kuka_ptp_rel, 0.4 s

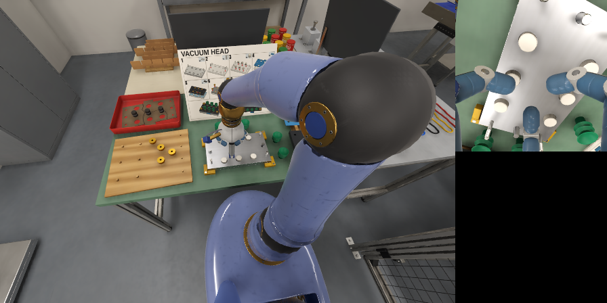R joints 12 2 26 128 -1 50 21, 370 74 88, 0 0 -100, 99 -12 0, 35, tips 0 -26 132, 22 12 133, -22 13 133. Torso joints 445. Base. Head -9 57. Camera 9 141 635, 53 -8 -84, -15 -99 0

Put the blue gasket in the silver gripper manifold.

PTP_REL {A1 2.99, A2 1.08, A3 -1.07, A4 -1.37, A5 -0.57, A6 0.26, A7 -48.97}
GRIP(34.2)
